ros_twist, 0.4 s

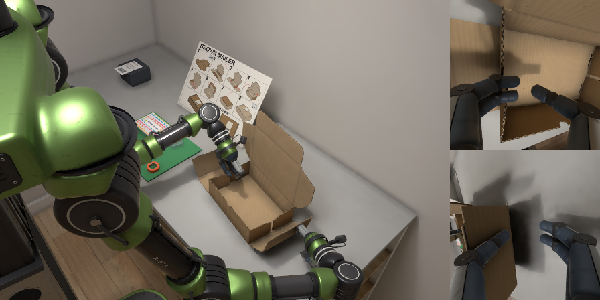R 580 -236 860, 26 60 -76, -1 -78 -62, 45, tips 0 -32 146, 12 30 146, -12 31 147. L 554 95 867, 12 -29 -95, -1 -96 29, 16, tips 0 17 129, 12 -15 131, -12 -16 131. Base. Camera 28 -652 1839, 40 62 -68, 84 -54 0

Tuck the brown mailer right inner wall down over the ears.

right_twist: {linear: {x: 0.000, y: 0.088, z: 0.034}, angular: {x: 0.38, y: -0.25, z: -0.24}}
right_gripper: {position: 0.049}
right_thumb: {thumb_x: 0.000, thumb_y: -0.004, thumb_z: 0.000}
right_index: {index_x: 0.000, index_y: 0.004, index_z: 0.000}
right_middle: {middle_x: 0.000, middle_y: 0.003, middle_z: 0.001}
left_twist: {linear: {x: 0.000, y: 0.000, z: 0.000}, angular: {x: 0.00, y: 0.00, z: 0.00}}
left_gripper: {position: 0.023}
left_thumb: {thumb_x: 0.000, thumb_y: 0.000, thumb_z: 0.000}
left_index: {index_x: 0.000, index_y: -0.004, index_z: -0.003}
left_middle: {middle_x: 0.000, middle_y: 0.000, middle_z: 0.000}
cmd_vel: {linear: {x: 0.000, y: 0.000}, angular: {z: 0.000}}
